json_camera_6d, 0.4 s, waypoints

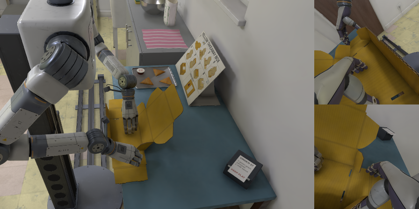R -133 226 1108, -6 50 87, 100 7 3, 88, tips 14 -5 124, 21 98 126, 4 98 125, -13 99 122, -27 99 105. L -155 103 1284, -7 75 66, -17 -66 73, 84, tips 15 4 124, 21 -94 126, 3 -96 125, -13 -97 121, -27 -96 107. Base. Camera 1761, 8 -74 -67
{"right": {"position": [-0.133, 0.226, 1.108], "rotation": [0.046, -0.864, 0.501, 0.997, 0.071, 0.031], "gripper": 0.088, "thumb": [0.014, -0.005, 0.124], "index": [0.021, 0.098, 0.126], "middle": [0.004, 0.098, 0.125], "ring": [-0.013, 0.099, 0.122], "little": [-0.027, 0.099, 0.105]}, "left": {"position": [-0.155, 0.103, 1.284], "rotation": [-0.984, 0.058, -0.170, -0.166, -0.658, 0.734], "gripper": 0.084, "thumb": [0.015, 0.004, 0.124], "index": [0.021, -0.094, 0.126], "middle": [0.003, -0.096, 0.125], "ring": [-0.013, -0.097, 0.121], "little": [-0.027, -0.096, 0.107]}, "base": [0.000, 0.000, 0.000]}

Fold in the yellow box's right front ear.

{"right": {"position": [-0.122, 0.188, 1.145], "rotation": [0.048, -0.864, 0.501, 0.997, 0.073, 0.031], "gripper": 0.088, "thumb": [0.016, -0.005, 0.125], "index": [0.022, 0.098, 0.126], "middle": [0.004, 0.098, 0.125], "ring": [-0.012, 0.098, 0.122], "little": [-0.027, 0.099, 0.105]}, "left": {"position": [-0.157, 0.108, 1.293], "rotation": [-0.984, 0.053, -0.172, -0.163, -0.659, 0.734], "gripper": 0.069, "thumb": [0.015, -0.001, 0.125], "index": [0.021, -0.094, 0.126], "middle": [0.004, -0.095, 0.126], "ring": [-0.013, -0.097, 0.121], "little": [-0.028, -0.098, 0.106]}, "base": [0.000, 0.000, 0.000]}
